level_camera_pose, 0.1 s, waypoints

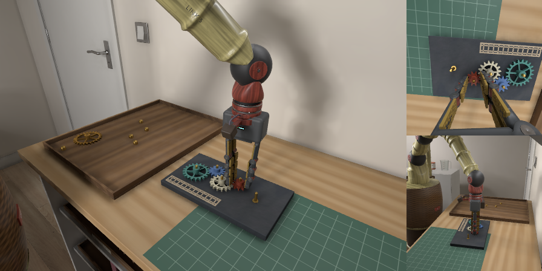R 93 393 504, 0 100 0, -86 0 50, 32. Camera 1277, 0 48 88, 100 0 0
R523598376500600500414500550032

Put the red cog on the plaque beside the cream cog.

R524598376499600500413499550032
